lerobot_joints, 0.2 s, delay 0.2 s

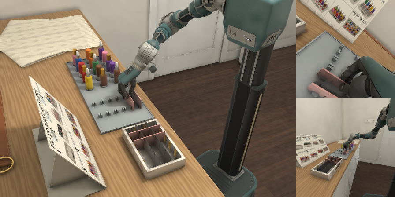R joints -3 52 -17 118 19 -68 52, 454 -294 56, 0 0 -100, 96 -27 0, 0, tips 15 39 125, 24 54 126, 7 54 125, -10 40 66, -21 39 60. Torso joints 818. Base. Camera 1141 661 913, -52 -61 -60, -77 64 2
{"j1.pos": -3.2, "j2.pos": 52.3, "j3.pos": -16.6, "j4.pos": 117.5, "j5.pos": 19.4, "j6.pos": -67.7, "j7.pos": 51.9, "grip.pos": 0, "thumb_x.pos": 15.0, "thumb_y.pos": 38.6, "thumb_z.pos": 125.1, "index_x.pos": 24.2, "index_y.pos": 53.8, "index_z.pos": 126.2, "middle_x.pos": 6.7, "middle_y.pos": 54.3, "middle_z.pos": 125.5, "ring_x.pos": -9.8, "ring_y.pos": 40.3, "ring_z.pos": 66.2, "little_x.pos": -21.1, "little_y.pos": 38.6, "little_z.pos": 59.8, "t1.pos": 817.5, "forward.pos": 0.0, "left.pos": 0.0, "turn_left.pos": 0.0}

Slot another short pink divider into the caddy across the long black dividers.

{"j1.pos": -2.6, "j2.pos": 53.7, "j3.pos": -15.4, "j4.pos": 119.8, "j5.pos": 21.3, "j6.pos": -70.0, "j7.pos": 52.0, "grip.pos": 0, "thumb_x.pos": 15.9, "thumb_y.pos": 50.8, "thumb_z.pos": 120.6, "index_x.pos": 22.3, "index_y.pos": 48.3, "index_z.pos": 124.1, "middle_x.pos": 5.6, "middle_y.pos": 50.2, "middle_z.pos": 122.8, "ring_x.pos": -9.8, "ring_y.pos": 40.3, "ring_z.pos": 63.2, "little_x.pos": -20.1, "little_y.pos": 38.6, "little_z.pos": 56.7, "t1.pos": 817.5, "forward.pos": -0.1, "left.pos": -0.1, "turn_left.pos": 0.0}
